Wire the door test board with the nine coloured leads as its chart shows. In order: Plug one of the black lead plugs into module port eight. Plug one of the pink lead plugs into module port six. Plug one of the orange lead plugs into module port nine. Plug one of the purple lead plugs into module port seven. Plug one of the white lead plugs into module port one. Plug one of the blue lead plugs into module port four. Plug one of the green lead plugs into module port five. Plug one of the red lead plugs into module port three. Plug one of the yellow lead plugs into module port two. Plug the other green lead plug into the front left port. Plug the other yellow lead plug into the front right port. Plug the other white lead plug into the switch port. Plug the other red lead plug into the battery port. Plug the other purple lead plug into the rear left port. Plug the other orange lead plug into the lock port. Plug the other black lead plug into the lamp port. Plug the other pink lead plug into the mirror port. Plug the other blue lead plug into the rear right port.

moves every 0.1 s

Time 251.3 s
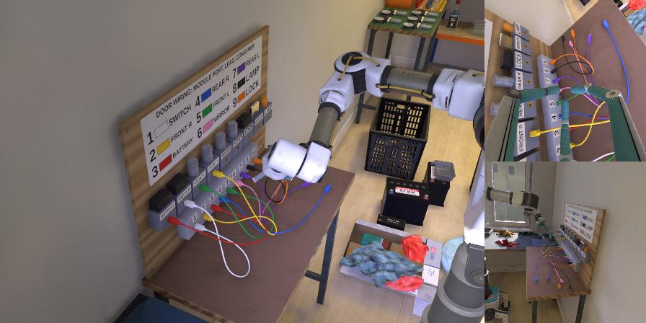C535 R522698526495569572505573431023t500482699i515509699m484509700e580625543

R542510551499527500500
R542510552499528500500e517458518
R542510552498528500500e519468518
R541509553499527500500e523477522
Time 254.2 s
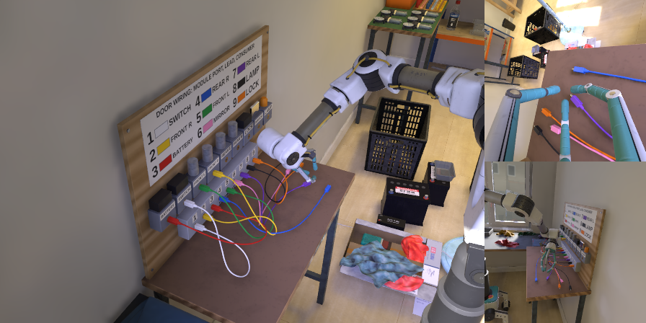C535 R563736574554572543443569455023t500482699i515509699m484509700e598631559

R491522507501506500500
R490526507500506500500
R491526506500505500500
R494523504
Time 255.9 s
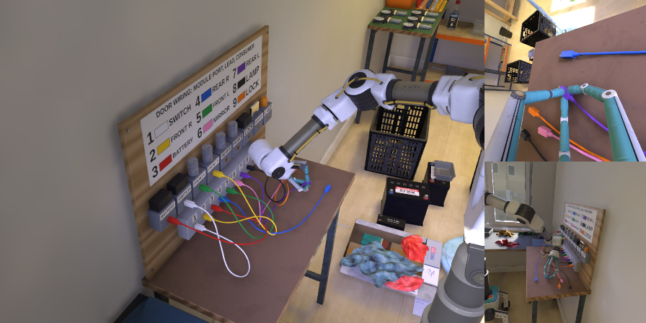C535 R559749577558571539441570461007t500492697i511503699m490503699e591642551

hold
R501499499
R501488498499498500500
R502474496499495500500
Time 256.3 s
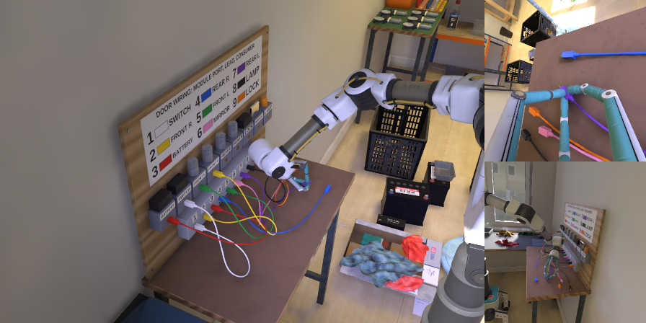C535 R559748577558571540441570460006t500494696i511504699m490504699e592642551

R502453494500490500500
R504437491501485500500e519456525
R504430486501481500500e519453524
R503430482501478499500e521452521
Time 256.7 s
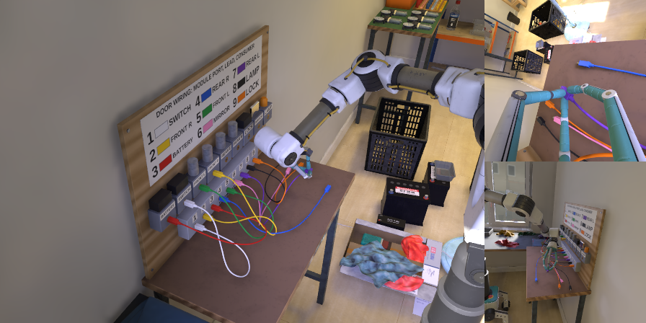C535 R559733575552571547447570453006t500494696i511504699m490504699e597630558

R501439477501476499500
R499450474501475499500
R496464470502474499500
R494474468502474498500
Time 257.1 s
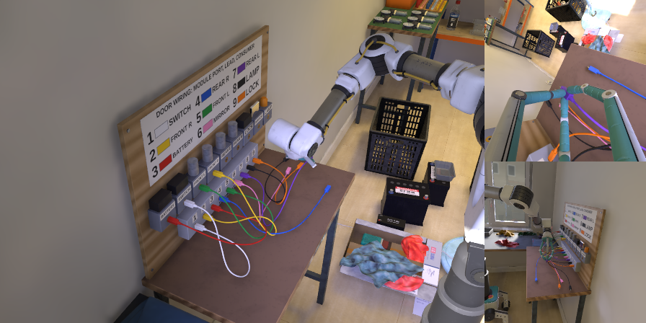C535 R558716568536570562464571440006t500494696i511504699m490504699e602619562

R492480465502474499500
R492483465502474499500
R492484465502474499500
R493485465501474499500e494488496
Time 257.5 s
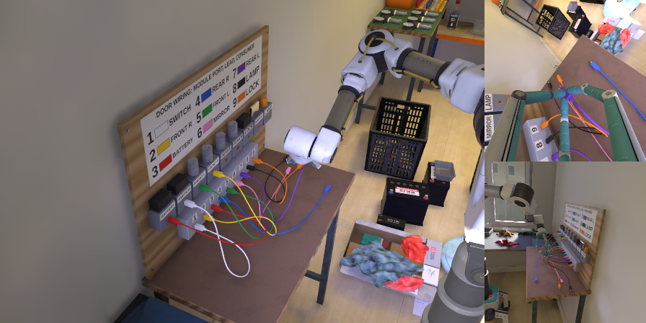C535 R554711560520569570480573434006t500494696i511504699m490504699e600616562

R492485465501474499500
R492484465501474500500
R493485466501474500500
R493484466502474500500
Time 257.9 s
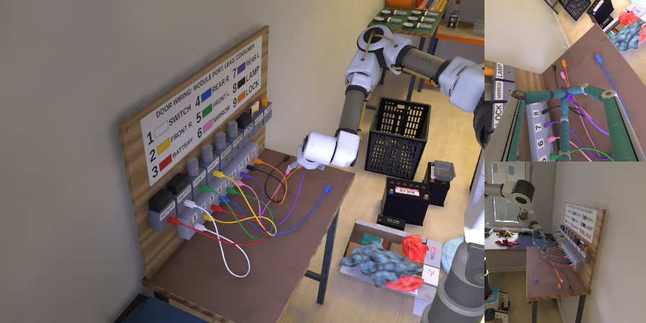C535 R550706548497568574502574432006t500494696i511504699m490504699e598613560

R493485466502474500500
R492485467502474500500
R492485468501474500500
R491485469501474500500
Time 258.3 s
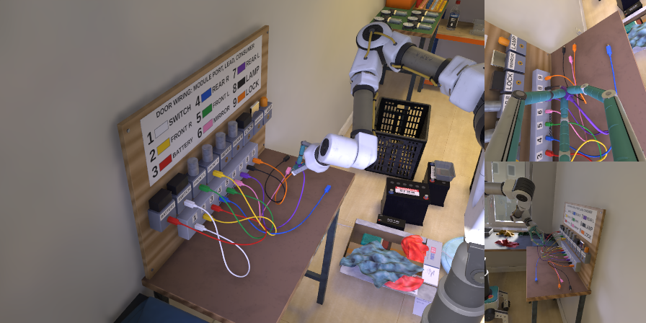C535 R546702538477566571520575437006t500494696i511504699m490504699e597610559

R487487473501473501500
R481488479502473501500e514501511
R472491487501473501500e525513518
R464494496501474501500e532523523
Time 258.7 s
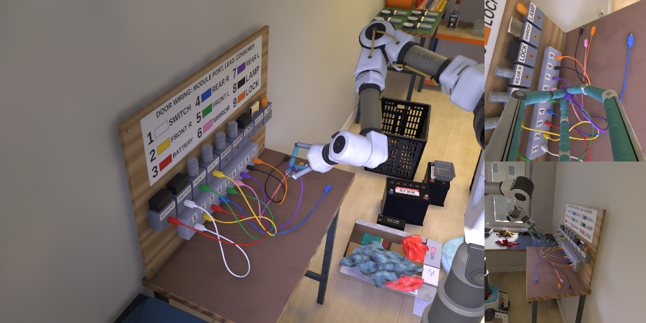C535 R538698532457566562537575446006t500494696i511504699m490504699e600609561

R455497504501474501500e538528524
R449498511502473502500e544531525
R443500516502473502500e541529521
R440501519502474502500e538527518
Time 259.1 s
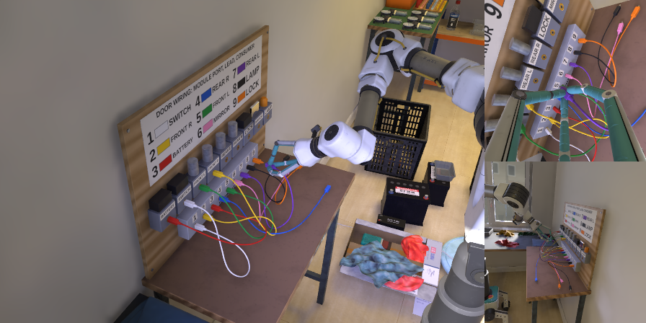C535 R523698533443565551548576457006t500494696i511504699m490504699e610618567

R438503522501477502500e527518512
R439503523501481502500e514509506
R448504521500487502500
R461504516
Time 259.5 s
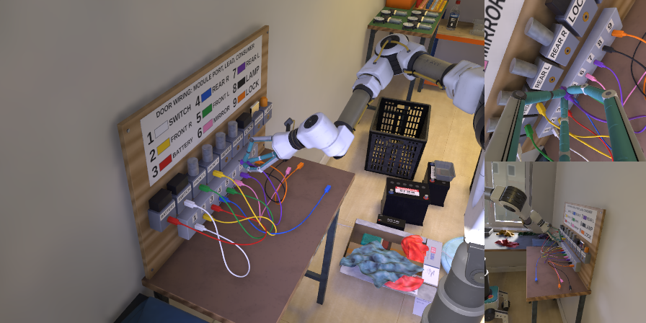C535 R502700540432563537556577470006t500494696i511504699m490504699e615622569

R476502510
hold
hold
hold
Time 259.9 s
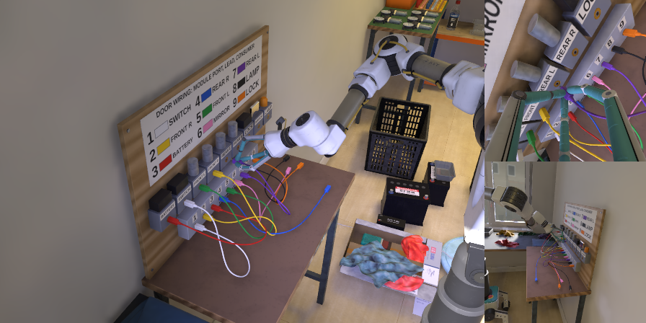C535 R498700542431563536556578470006t500494696i511504699m490504699e614622569

hold
R498500499501500500500
R495500499
hold
R496499499
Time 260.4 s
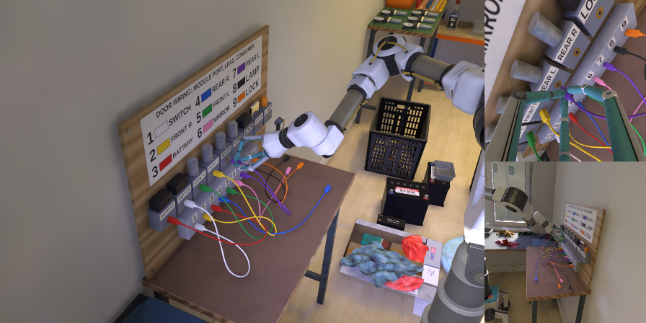C535 R496701543431563536556578471006t500494696i511504699m490504699e613622568

R496499500
R494499502
R492499503
R492499503
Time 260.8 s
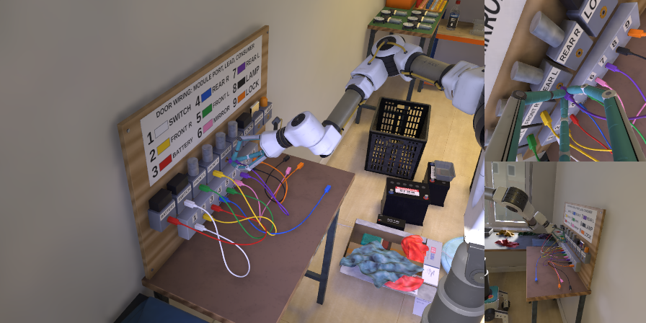C535 R495701543431563536556578471006t500494696i511504699m490504699e612623568

R493498502
R494498502
R495498502500501500500
hold
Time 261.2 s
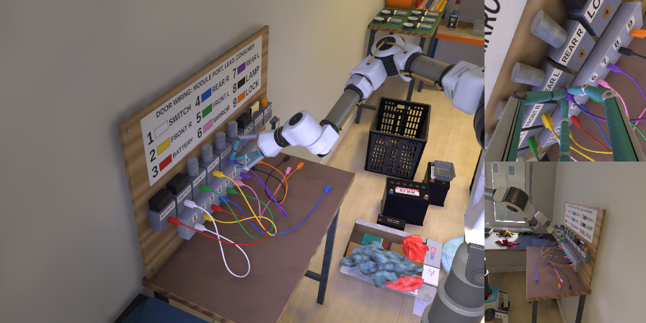C535 R493701544432563536556577471005t500496696i511505699m490505699e611622568

hold
hold
R496498502t500512496i474486488m526485487
R495497503
R494497504
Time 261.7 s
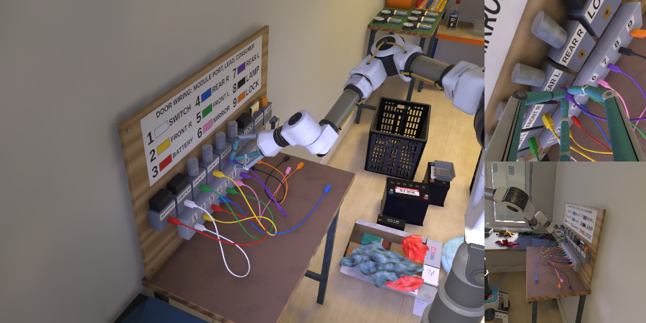C535 R493701544432563536556577470005t500496696i511505699m490505699e611622567

R493497504
R493498504
R493498503
hold
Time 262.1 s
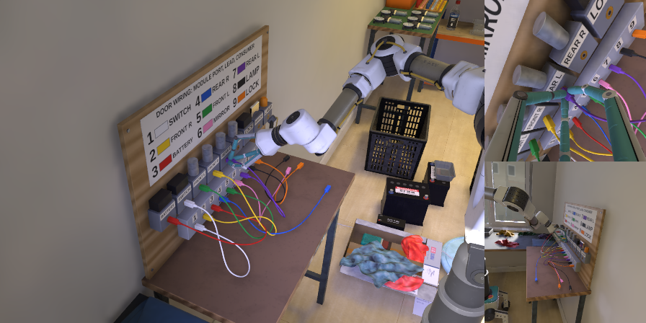C535 R492701545432564536556577470005t500497696i511505699m490505699e611622567

hold
R496498502
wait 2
R499498501t500505498i486492494m514492494
R502497499t500499500i500500501m500500501
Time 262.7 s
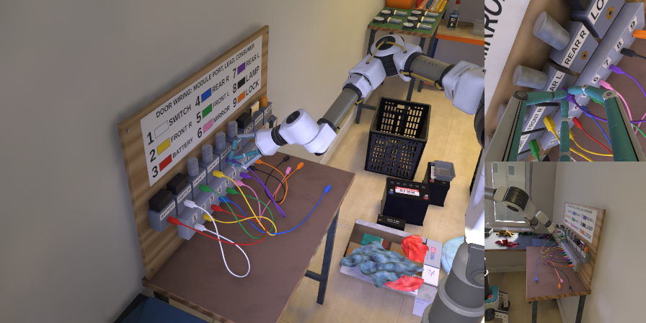C535 R492700545432564536556577470005t500497696i511505699m490505699e611622567

R508489497i501500500m499501500
R517481494500502500500t500498500i501501500m499501500
R534476494500508499500t500497500i501501499m500501499
R549477497499514499500t500497500i502502499m499501499e515489507
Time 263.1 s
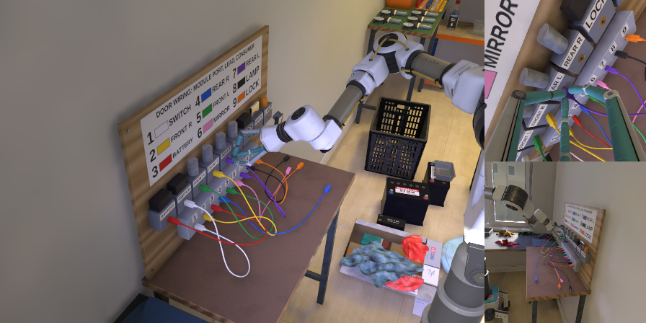C535 R498696544433564539555577468010t500494696i513506699m488506699e613620569

R556484503499520499500t500492502i503502500m496502500
R555492510499523499500t500491503m497502500
R548500518499525498500t500492503i501501501
R540504524499526498500t500495501
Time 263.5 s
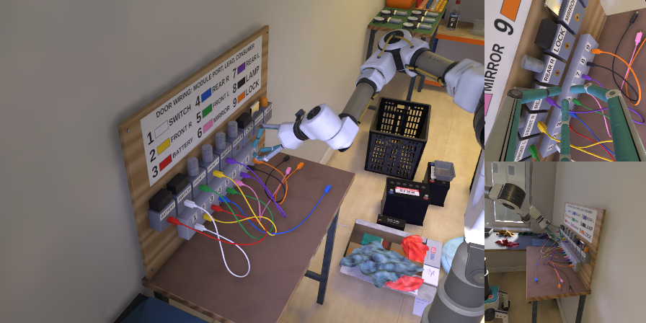C535 R513693548443565550548576456020t500485699i516508699m485508699e617619570

R534507528499526498500
R531508530499526499500t500498500
R530508531499526499500t500499501
R530508532499526499500
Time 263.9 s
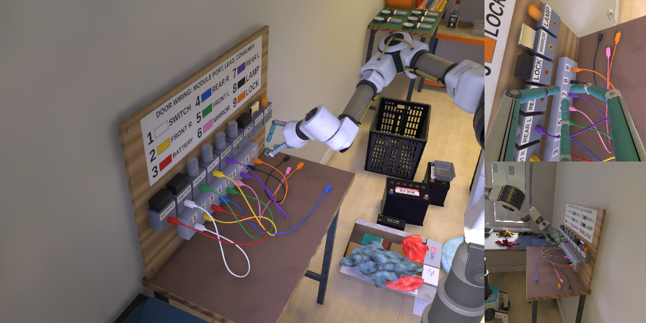C535 R525696559462567564533575442022t500482699i516508700m485508699e618621571

R529508532499526499500e503503501
R529509532499526499500
R529509533499526499500
R529509533499525499500
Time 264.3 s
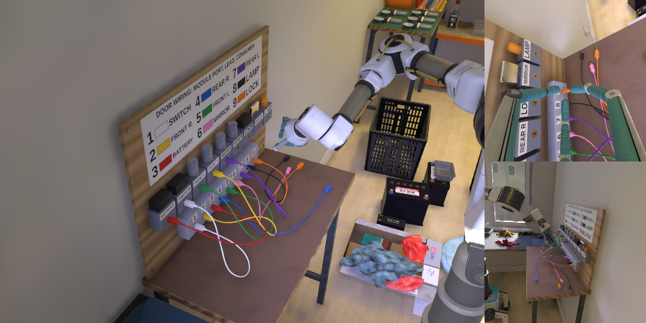C535 R536700570481568571516573434022t500482700i516508700m485508699e618622571

R529509533499525499500
R529508533499525500500
R529508534499526500500
R529508534499526500500e508501503
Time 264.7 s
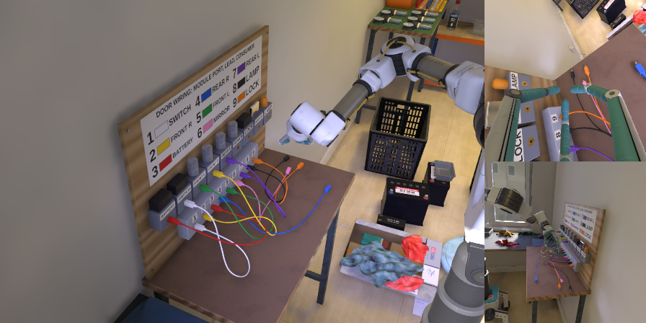C535 R546703581501569572498572431022t500482700i516508700m485508699e620624571

R530509534498526500500
R529509534498525500500
R529509534498525500500
R529511534499525500500
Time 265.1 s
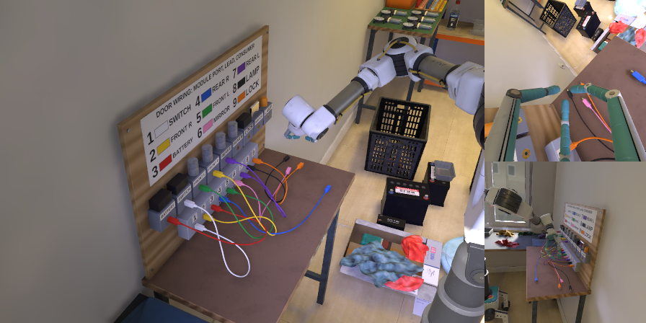C535 R556706592520571568480571432022t500482700i516508700m485508699e623625572

R527520532499525500500
R523531529499525501500
R516544520499522501500
R509552512499518501500e482523490
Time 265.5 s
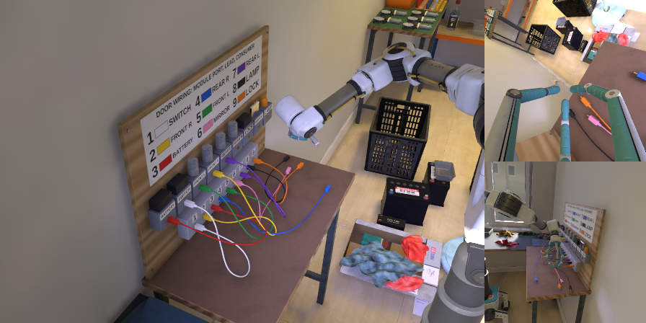C535 R563714600535571560464570438022t500482700i516508700m485508699e622629571

R504548505500513500500
R501538501500509500500
R501523499
R501511499
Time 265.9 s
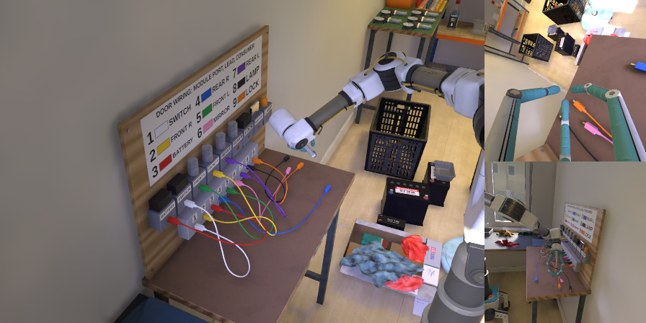C535 R565729601543572555457570443022t500482700i516508700m485508699e616635568

hold
hold
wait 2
R495509501500499501500
R490521504
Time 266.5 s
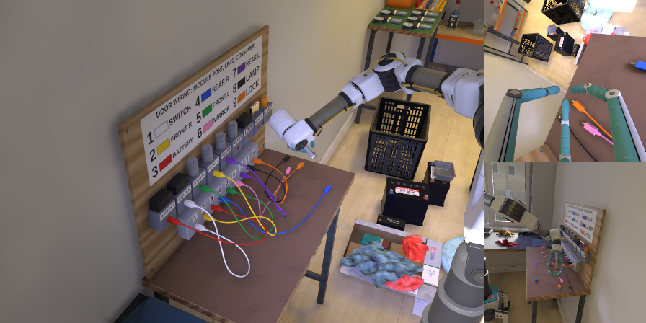C535 R565729601543572555457570443022t500482700i516508700m485508699e616636568

R484533506500498501500
R481538507500497501500
R483538506
R486534505
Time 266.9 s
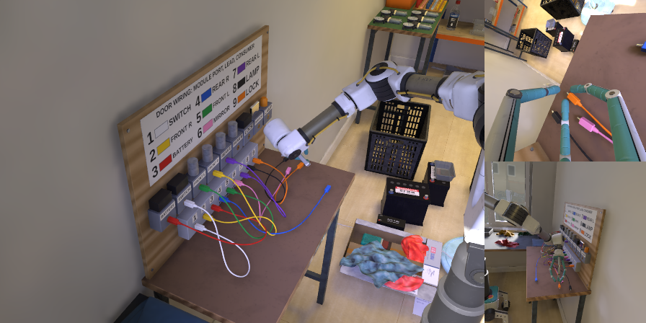C535 R560739603541572556457569442022t500482700i516508700m485508699e610642563

R491527503
R495520501t500503500i497499500m502499500
R498512500t500506500i495498500m504498500
R500507499
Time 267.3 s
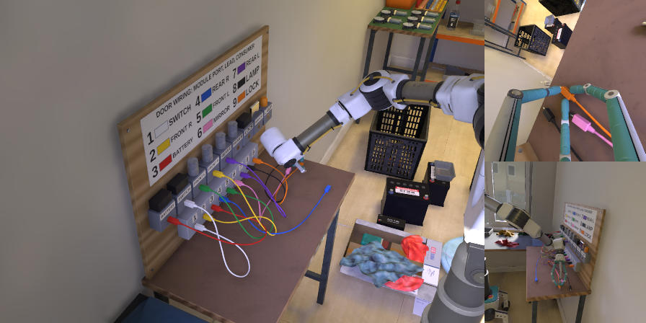C535 R557748605540572556457569442019t500484700i514508700m486508699e606647559

R501503499t500506500i496498500m504498500
R501502499t500506500i500501500m500501500
Rt500502499i497500499m502500499
Rt500508496i488495495m511495496
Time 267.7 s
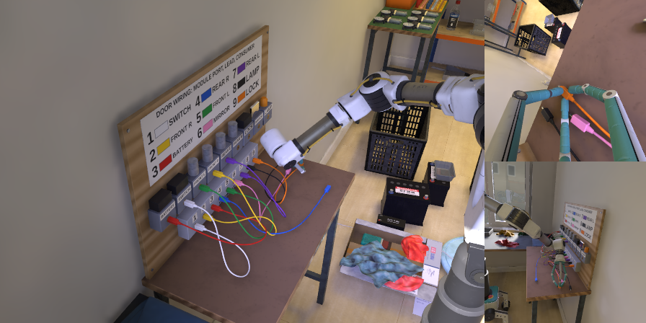C535 R556749605540572556457569442013t500489700i512506700m488506699e606648559

Rt500507497i489496497m510496497
Ri490496497
Rt500508497i488496496m510496496
Rt500510497i487495496m512495496
Rt500511496i486494495m513494495
Rt500511496i484494494m515494495
R501498498t500512495i483493493m516493494e499497500
R502488497500498500500t500513496i481492493m517492494e503490505
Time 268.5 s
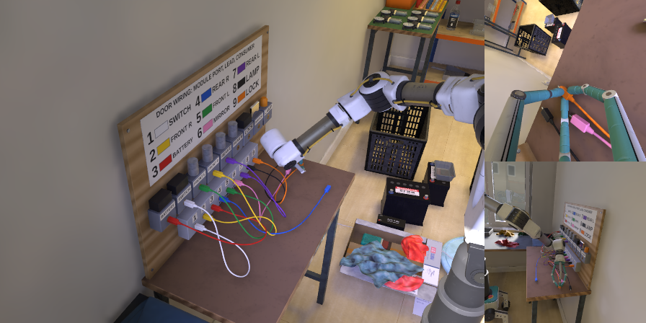C535 R557749605540572556457569442009t500491698i511505699m489505699e606648559

R504474496500496500500t500513495i480491492m519492492
R508455493500491500500i478490491m521491491
R512440490501487499500t500511496i477489490m524489490
R514431485501482499500i475488489m525489489
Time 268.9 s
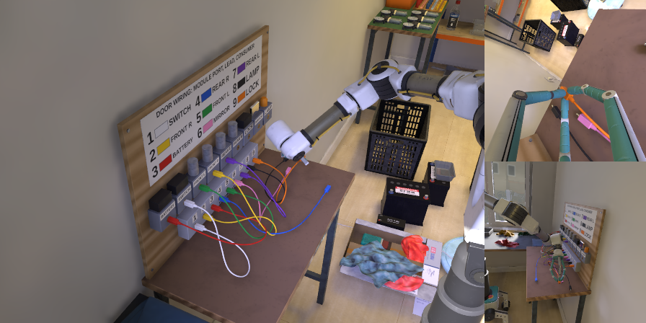C535 R558737603534572560463569438006t500495697i510505699m489505699e612640565

R515430481502479499500t500512496i473488488m527488488
R514437476502477499500i472488487m528488487e543468522
R512447471502476499500e538473517
R508459467502475499500
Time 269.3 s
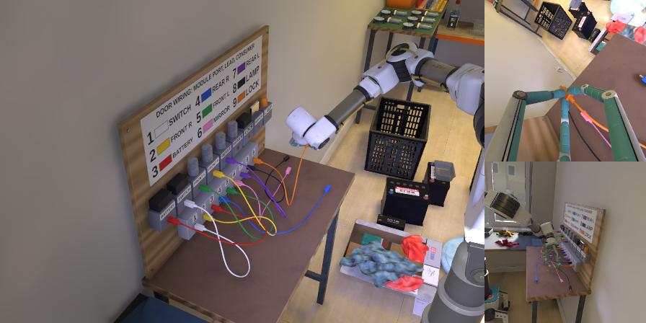C535 R561718597519571568480571432006t500495697i510505699m489505699e626630572

R506469465502475499500
R504475464502475499500i471489487m529489487
R504479464502475500500
R503480464502475500500
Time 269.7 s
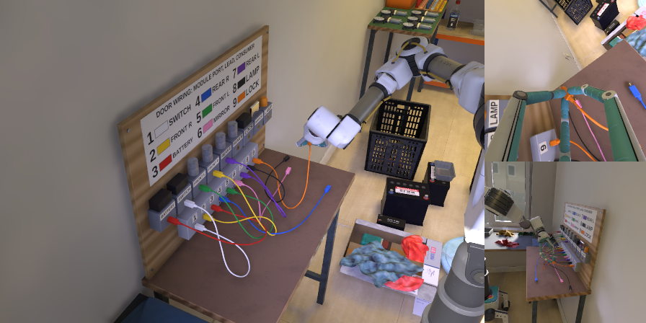C535 R561711588502569572497572431006t500495697i510505699m489505699e634626575

R503481464502474500500
R503481464502474500500
R504481464502474500500t500511496i471490486m530490486
R503481464502474500500
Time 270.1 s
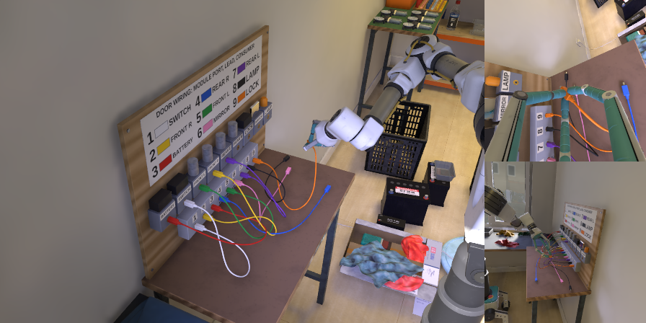C535 R560705577482568571516574434006t500495697i510505699m489505699e642625576

R502481466502475501500i471490487m529491487
R497482470502475501500
R491484476502475501500t500510496i471491487m529491487
R481488486502474501500
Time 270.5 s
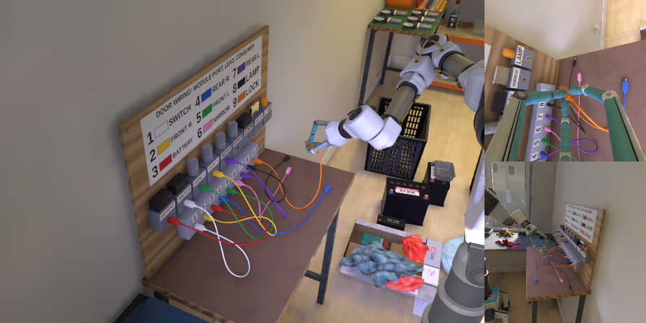C535 R558699567461566564534575444006t500496697i510506699m490506699e650625577

R470491494502474501500
R459495504501474501500t500509497
R450497512501474501500
R443500518501474502500
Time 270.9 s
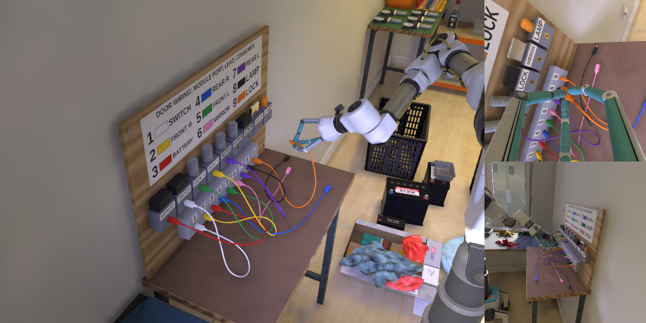C535 R546698567446565553546576454006t500496697i510506699m490506699e656623577

R439501523501475502500t500508498i470491487
R438503525501478502500
R440503525501482502500i470492487m530492487
R450503521
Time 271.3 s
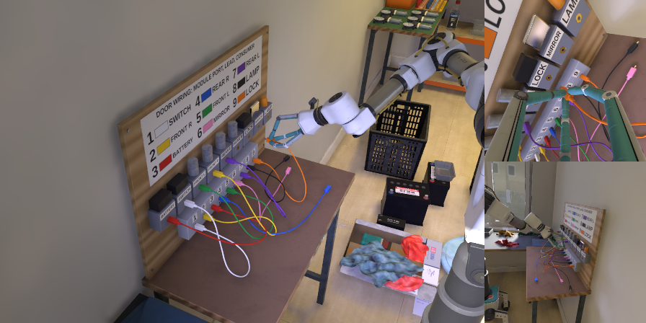C535 R526699573434564539555577468006t500495698i510506699m490506699e653623577

R462503516
R478501509
R489500504t500507497m530492486
hold
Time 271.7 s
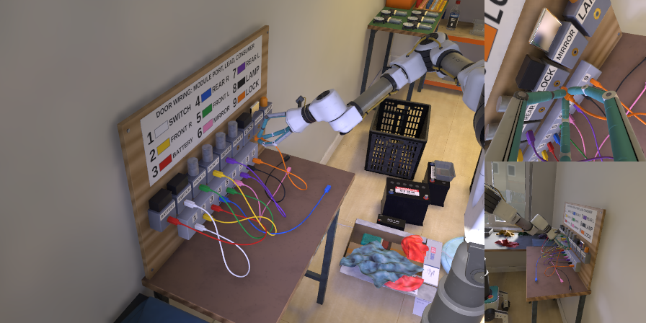C535 R516701578431563536556578471006t500496697i510506699m490507699e648623577

Rt500506498i469492486
hold
R501498499m531492486
hold
R499498500500500499500t500505498
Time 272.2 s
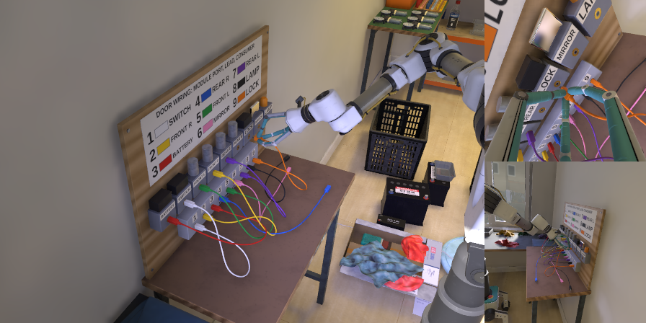C535 R516701578431563536556578471006t500495697i510506699m490507699e647623577

R496497500499499498500
Rt500505499i469493486
R497498500
R496499501500500499500i468493486
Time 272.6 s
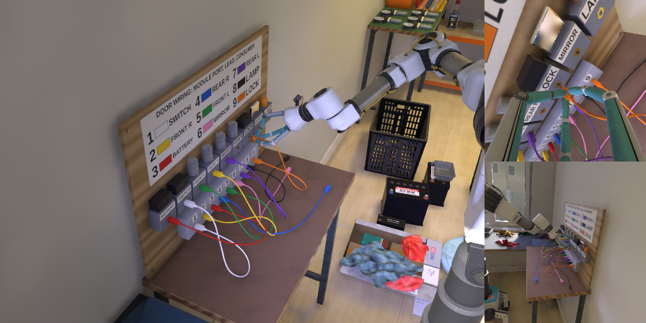C535 R515700578432565535557576470006t500495698i510506699m490507699e646623577

R494499503
R492498503
R492498502
R493498502
